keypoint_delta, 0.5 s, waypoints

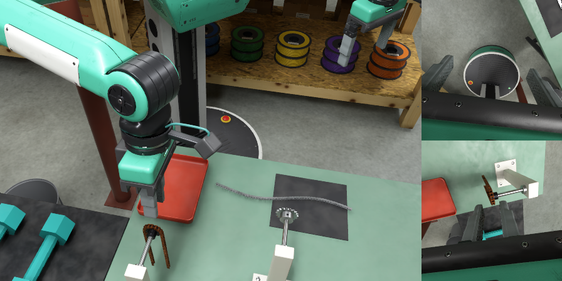R -91 505 330, -3 98 -18, -20 -18 -96, 24. L 330 477 699, 0 100 0, -84 0 -54, 110. Camera 1548, 0 74 67, 100 0 0

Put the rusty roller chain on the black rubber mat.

R495515499499499495501501505 L500500500
